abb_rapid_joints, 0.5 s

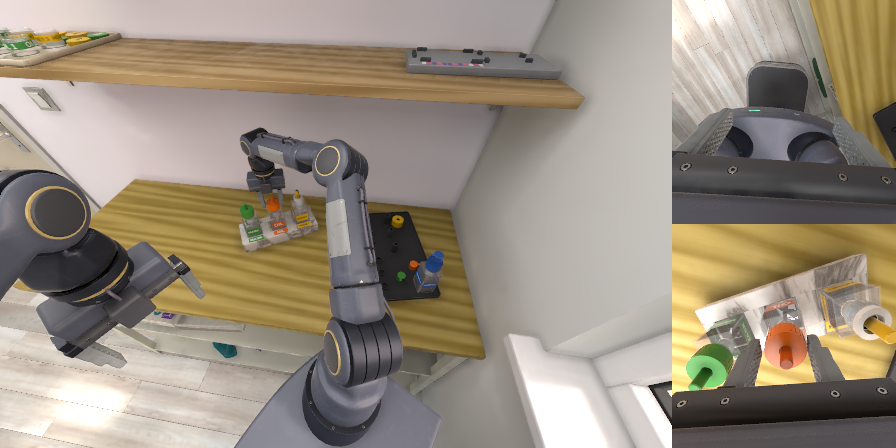R joints 35 47 32 57 -44 80 39, 567 -445 154, -1 0 -100, -70 -72 1, 49. L joints -58 19 -7 89 -10 89 53, 308 -25 369, 0 0 -100, 0 -100 0, 110. Torso joints 557. Base. Head -54 47. Camera 20 -66 730, 40 -55 -74, -81 -59 0
T_ROB_R: MoveAbsJ [35.5,46.9,32.5,56.7,-43.6,79.9,38.9], vmax, fine, tool0;
T_ROB_R: g_MoveTo 49.3;
T_ROB_L: MoveAbsJ [-58.4,18.7,-7.4,88.6,-10.1,88.6,52.7], vmax, fine, tool0;
T_ROB_L: g_MoveTo 110.0;
Set_torso [556.7];
Set_base [0.0,0.0,0.0];
Set_head [-53.9,47.4];

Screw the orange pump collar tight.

T_ROB_R: MoveAbsJ [39.6,49.3,42.7,57.1,-51.7,82.5,-21.8], vmax, fine, tool0;
T_ROB_L: MoveAbsJ [-58.4,18.8,-7.4,88.9,-10.1,88.4,52.7], vmax, fine, tool0;
Set_torso [558.1];
Set_base [-0.1,-0.2,0.0];
Set_head [-53.8,47.4];
